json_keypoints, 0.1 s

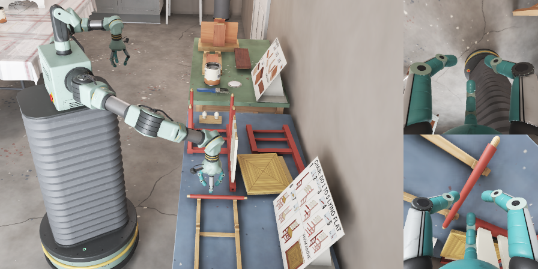R 438 -605 83, 1 0 -100, 50 86 1, 43, tips 0 -29 146, 26 14 147, -25 15 146. L 402 439 254, -1 0 -100, 87 -50 -1, 53, tips 0 34 147, 30 -17 146, -30 -17 146. Base. Camera -274 -1742 1244, 42 72 -56, 87 -49 2
{"right": {"points": [437.0, -605.6, 203.1, 422.2, -632.4, 82.9, 453.7, -578.1, 83.3], "thumb": [0.0, -29.5, 146.4], "index": [25.5, 14.4, 146.7], "middle": [-25.2, 15.1, 146.4]}, "left": {"points": [402.8, 439.1, 373.7, 433.6, 421.0, 253.5, 370.7, 457.5, 253.9], "thumb": [0.0, 34.5, 146.6], "index": [29.9, -16.9, 146.1], "middle": [-29.9, -16.9, 146.1]}, "base": [0.0, 0.0, 0.000]}

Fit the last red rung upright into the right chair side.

{"right": {"points": [436.4, -604.2, 178.7, 421.5, -631.2, 58.5, 453.1, -576.9, 58.8], "thumb": [0.0, -30.4, 146.4], "index": [24.9, 14.5, 146.8], "middle": [-25.3, 15.0, 146.4]}, "left": {"points": [402.8, 438.9, 373.7, 433.9, 420.8, 253.5, 370.5, 457.5, 253.9], "thumb": [0.0, 34.7, 146.7], "index": [30.2, -17.0, 146.2], "middle": [-30.2, -17.0, 146.2]}, "base": [0.0, 0.1, 0.000]}
